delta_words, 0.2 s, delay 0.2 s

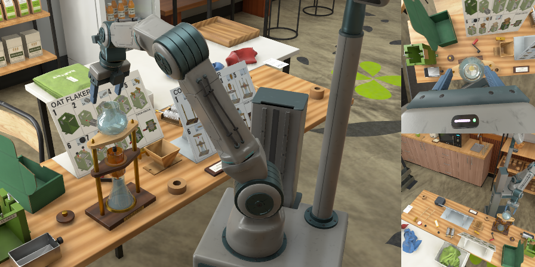R -283 683 1339, -25 94 25, 73 1 69, 76. Base. Camera 1119, 0 52 85, 100 0 0

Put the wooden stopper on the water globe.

R left 75 down 14 near 41 tipaway 2 cw 6 tipleft 1 close 15 B500500500
